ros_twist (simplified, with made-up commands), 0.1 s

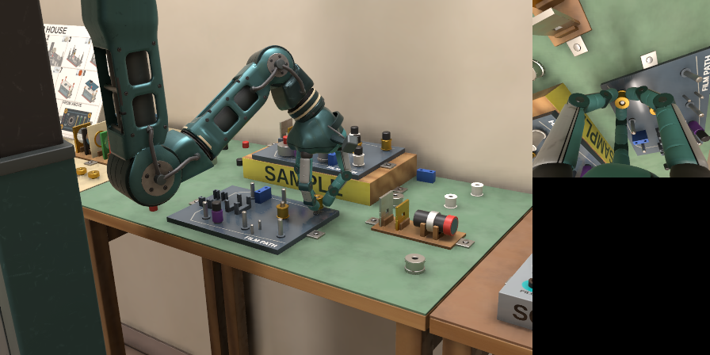R 369 -45 39, 0 0 -100, -82 57 0, 17, tips 0 -14 152, 14 8 152, -16 9 152. Base. Camera -326 -869 480, 54 76 -35, 80 -60 -6

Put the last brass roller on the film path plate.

twist: {linear: {x: -0.001, y: 0.000, z: -0.029}, angular: {x: 0.00, y: 0.00, z: 0.00}}
gripper: {position: 0.002}
thumb: {thumb_x: 0.000, thumb_y: 0.000, thumb_z: 0.000}
index: {index_x: 0.000, index_y: 0.000, index_z: 0.000}
middle: {middle_x: 0.000, middle_y: 0.000, middle_z: 0.000}
cmd_vel: {linear: {x: 0.000, y: 0.000}, angular: {z: 0.00}}
